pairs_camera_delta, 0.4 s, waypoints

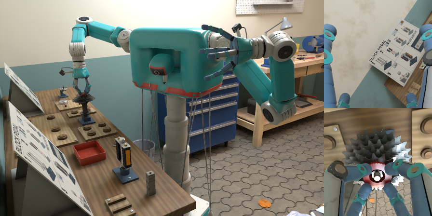R -410 -86 1366, 2 94 34, 41 -32 86, 27, tips 0 -20 122, 21 0 122, 0 20 122, -22 0 122. L 129 -158 762, -100 10 1, -2 -29 96, 126, tips 0 73 123, 73 0 123, 0 -73 123, -73 0 123. Base. Camera 1397, -2 -94 -34

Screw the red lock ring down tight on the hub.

R: position x=-1 y=+7 z=+2 rotation rx=+0.5 ry=+20.1 rz=+7.4 grip=-15 thumb thumb_x=+0 thumb_y=+8 thumb_z=-3 index index_x=-13 index_y=+0 index_z=-6 middle middle_x=+0 middle_y=-14 middle_z=-6 ring ring_x=+15 ring_y=+0 ring_z=-6 | L: position x=+0 y=+0 z=+0 | base forward=+0 left=+0 turn_left=+0.0
